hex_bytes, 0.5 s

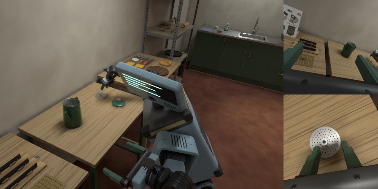R -237 820 1488, -37 88 29, 61 0 79, 44. L -25 514 465, -82 12 56, 54 -16 83, 110. Base. Camera 1699, 5 50 87, 100 -9 0

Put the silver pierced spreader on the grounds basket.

7F47489AD80080080099A800800800800800800000800800800
